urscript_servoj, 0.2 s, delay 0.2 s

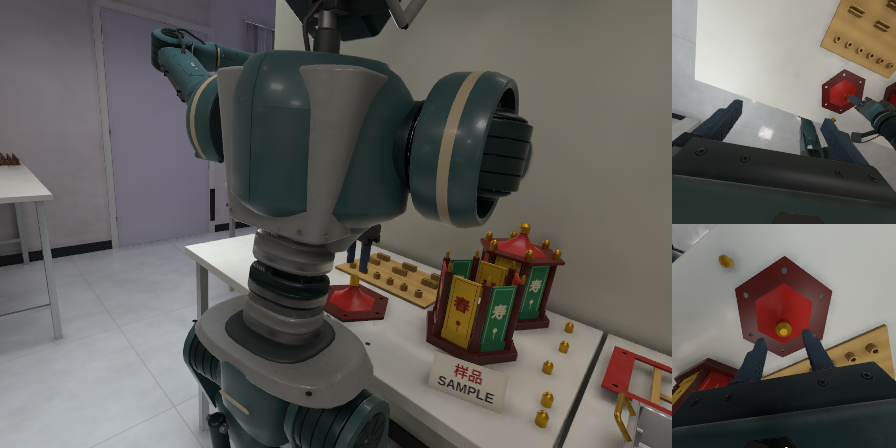R joints 86 -5 -108 88 -94 72 119, 359 102 118, 1 0 -100, 41 91 1, 50. L joints -11 117 20 108 -62 88 -155, 379 388 380, 1 -1 -100, 0 -100 1, 110. Torso joints 490. Base. Camera -395 -333 463, 80 54 -27, 58 -81 9
servoj([1.5042, -0.0799, -1.8831, 1.5393, -1.6400, 1.2586, 2.0689]) # right
rq_move(140) # right
servoj([-0.1965, 2.0460, 0.3556, 1.8834, -1.0842, 1.5342, -2.7027]) # left
rq_move(0) # left
set_torso([0.490])
set_base([0.000, 0.000, 0.0000])

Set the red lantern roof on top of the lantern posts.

servoj([1.4272, -0.1053, -1.9425, 1.4640, -1.6869, 1.2115, 2.0391]) # right
rq_move(232) # right
